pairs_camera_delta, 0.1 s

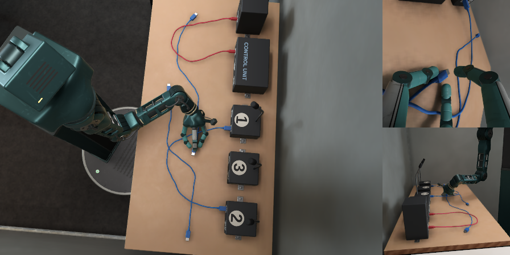R 15 77 1471, 3 94 34, -86 20 -47, 32, tips 0 -24 152, 21 12 152, -21 12 152. Base. Camera 1487, 0 -21 -98

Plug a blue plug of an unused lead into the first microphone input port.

position x=+0 y=+10 z=+9 rotation rx=-0.1 ry=+0.0 rz=-0.1 grip=-16 thumb thumb_x=+0 thumb_y=+10 thumb_z=+0 index index_x=-8 index_y=-5 index_z=+0 middle middle_x=+8 middle_y=-5 middle_z=+0
